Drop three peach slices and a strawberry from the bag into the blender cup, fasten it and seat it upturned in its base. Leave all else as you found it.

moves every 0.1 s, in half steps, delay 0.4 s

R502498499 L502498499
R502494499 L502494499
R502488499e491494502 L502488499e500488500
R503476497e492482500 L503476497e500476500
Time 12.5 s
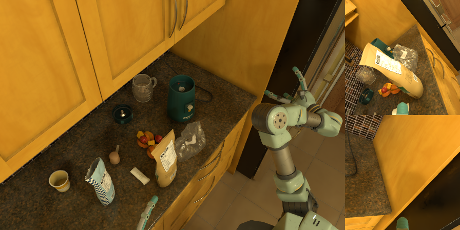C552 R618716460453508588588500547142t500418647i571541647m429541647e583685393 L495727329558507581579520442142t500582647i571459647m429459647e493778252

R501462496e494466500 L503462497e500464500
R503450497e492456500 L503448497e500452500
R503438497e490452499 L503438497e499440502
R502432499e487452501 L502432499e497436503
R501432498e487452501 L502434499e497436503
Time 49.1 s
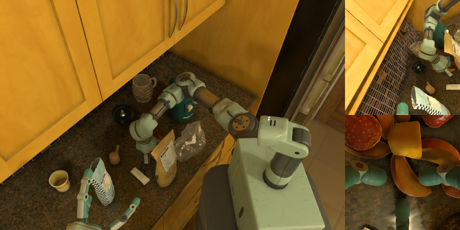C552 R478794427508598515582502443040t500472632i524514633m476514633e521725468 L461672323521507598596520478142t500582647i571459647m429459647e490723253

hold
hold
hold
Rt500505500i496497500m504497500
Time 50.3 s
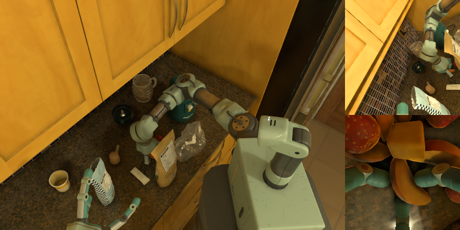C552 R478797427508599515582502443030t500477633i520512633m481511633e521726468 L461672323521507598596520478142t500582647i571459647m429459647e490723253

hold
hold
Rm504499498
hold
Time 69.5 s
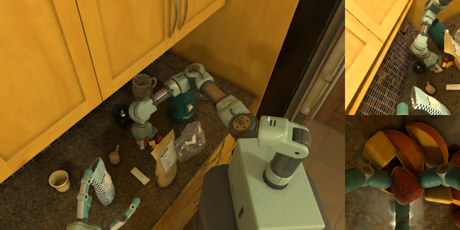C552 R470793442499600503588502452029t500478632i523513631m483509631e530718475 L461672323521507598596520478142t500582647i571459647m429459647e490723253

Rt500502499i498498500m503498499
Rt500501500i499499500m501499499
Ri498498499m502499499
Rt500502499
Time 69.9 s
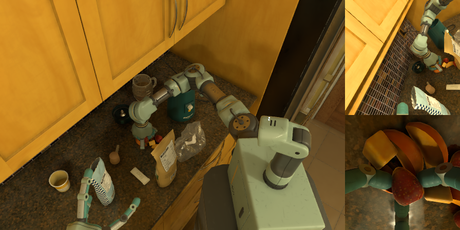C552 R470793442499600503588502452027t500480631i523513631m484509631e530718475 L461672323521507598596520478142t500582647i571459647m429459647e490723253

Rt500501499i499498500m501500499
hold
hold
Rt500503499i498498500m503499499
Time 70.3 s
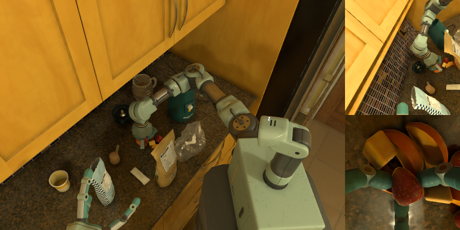C552 R470793442499600503588502452027t500480631i522513631m484508631e530718475 L461672323521507598596520478142t500582647i571459647m429459647e490723253

hold
Rm503498499
Rt500503499i497497500m503498499
Ri496497499m504498498
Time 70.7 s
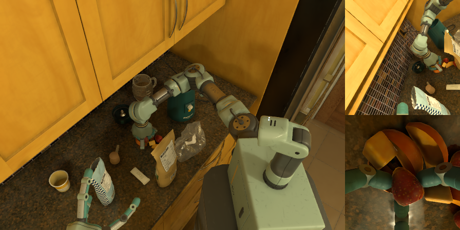C552 R470793442499600503588502452027t500480631i522513631m483508631e530718475 L461672323521507598596520478142t500582647i571459647m429459647e490723253

R502486499t500503498
R502468499
R501450511503502505500
R498440531507504512500m503499499
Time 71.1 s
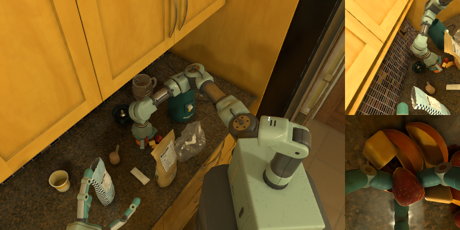C552 R470793442499600503588502452026t500481631i522513632m484508631e530718475 L461672323521507598596520478142t500582647i571459647m429459647e490723253

R495442561513506522500
R490446586517508531500
R489450607522510537500i496496498
R488452617522510541500
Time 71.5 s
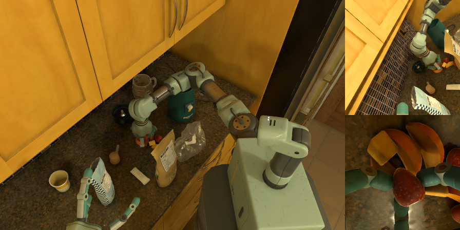C552 R470789443498600503587503451025t500481631i522512632m485507630e531717475 L461672324521507598596520478142t500582647i571459647m429459647e490723253

R487452621526512542500
R487450621526512542500i495497498
R487446621529516541500
R491442624530520537500
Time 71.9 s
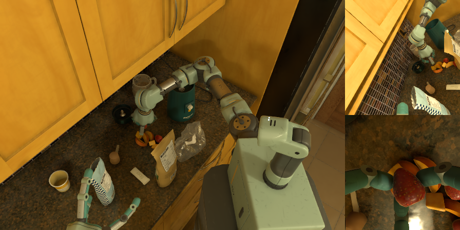C552 R468780457482598513583522449025t500481631i523512632m485507631e539712479 L461672323521507598596520478142t500582647i571459647m429459647e490723253

R493438622531524533500
R495436623532528529500
R496434619533530525500
R498430617532534521500
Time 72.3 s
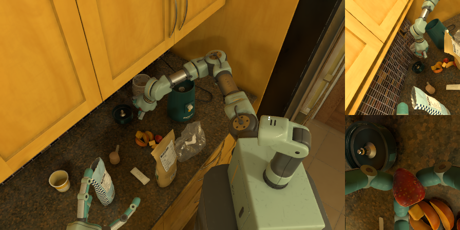C552 R465773477463588529572547448024t500481631i523512632m485507631e551706483 L461672324521507598596520478142t500582647i571459647m429459647e490723253

R500430612532536519500
R500434605529536516500
R500456589525530515500
R496484569518522511500
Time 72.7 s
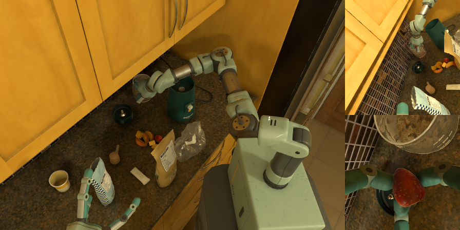C552 R464764495457577547557564448024t500481631i522512632m485507631e557703484 L461672323521507598596520478142t500582647i571459647m429459647e490723253

R496514547513512507500
R494532530
R495534517504502501500m503501499
hold
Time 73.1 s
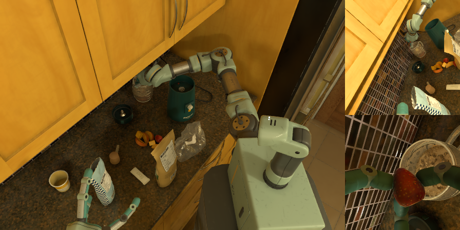C552 R464754513461564566541576450024t500481631i522512632m485507631e556703484 L461672323521507598596520478142t500582647i571459647m429459647e490723253

hold
hold
hold
hold
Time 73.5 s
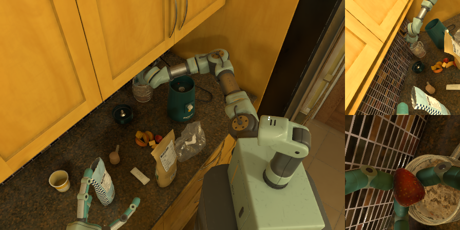C552 R463758520463560571536580452024t500482631i523512632m485507631e554705483 L461672324521507598596520478142t500582647i571459647m429459647e490723253

Rm502500499
hold
hold
hold
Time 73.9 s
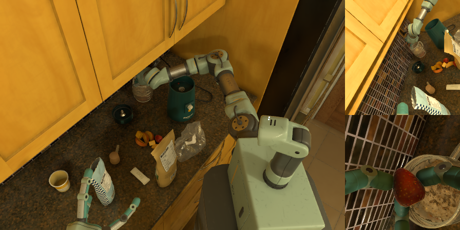C552 R463759520463559572536580452024t500482631i523512632m486508631e553706483 L461672323521507598596520478142t500582647i571459647m429459647e490723253

hold
hold
hold
hold
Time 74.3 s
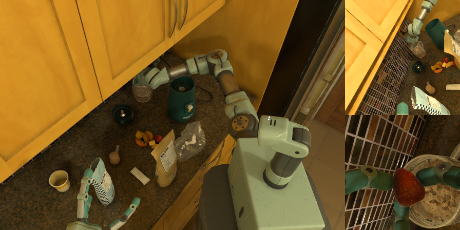C552 R463759520463559572536580452024t500482631i523512632m485508631e553706483 L461672324521507598596520478142t500582647i571459647m429459647e490723253

Rt500502499
hold
hold
hold
